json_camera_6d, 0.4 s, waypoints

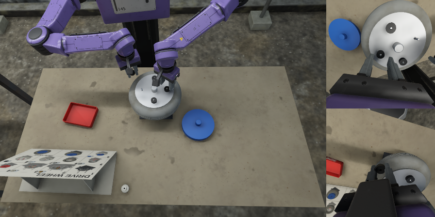R -144 -167 946, 4 43 90, 92 -37 13, 26. L 17 -108 882, 3 43 90, -80 -53 28, 40. Base. Camera 957, -3 -42 -91
{"right": {"position": [-0.144, -0.167, 0.946], "rotation": [-0.386, -0.828, 0.406, 0.922, -0.365, 0.131], "gripper": 0.026}, "left": {"position": [0.017, -0.108, 0.882], "rotation": [-0.601, 0.732, -0.321, -0.799, -0.532, 0.281], "gripper": 0.040}, "base": [0.000, 0.000, 0.000]}

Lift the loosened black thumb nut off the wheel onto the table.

{"right": {"position": [-0.178, -0.183, 1.056], "rotation": [-0.134, -0.898, 0.419, 0.990, -0.136, 0.026], "gripper": 0.000}, "left": {"position": [0.017, -0.108, 0.883], "rotation": [-0.605, 0.730, -0.318, -0.795, -0.538, 0.279], "gripper": 0.040}, "base": [0.000, 0.000, -0.001]}
